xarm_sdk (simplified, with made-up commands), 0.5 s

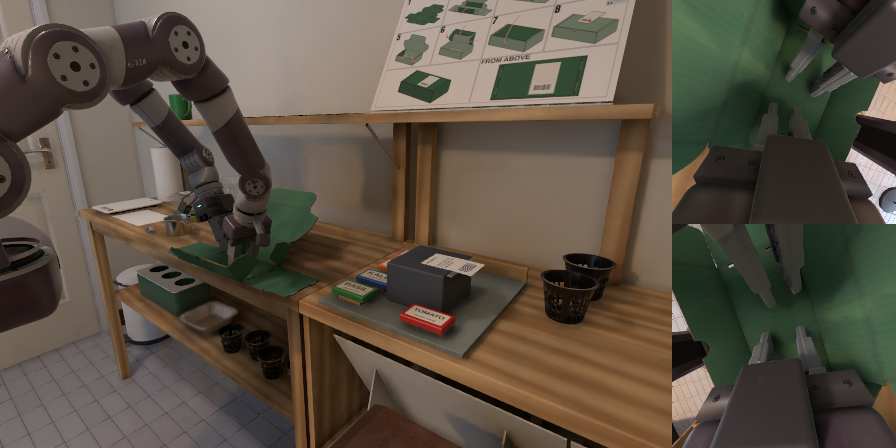R 502 -45 819, 6 42 -90, 99 -14 0, 35. L 517 20 841, 1 -44 -90, -97 -21 9, 20. Base. Camera 10 -759 1134, 73 63 -27, 64 -76 -3
right.set_servo_cartesian([501.8, -45.0, 819.3, 179.9, -25.3, 81.8])
right.set_gripper_position(315)
left.set_servo_cartesian([516.8, 19.8, 840.9, 174.5, -25.4, -75.7])
left.set_gripper_position(182)
base.move(0.0, 0.0, 0.0)

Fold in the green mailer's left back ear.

right.set_servo_cartesian([501.3, -44.7, 807.9, 180.2, -24.9, 81.3])
right.set_gripper_position(316)
left.set_servo_cartesian([533.7, 112.4, 855.3, 154.6, -13.0, -23.2])
base.move(0.2, -0.1, 0.0)
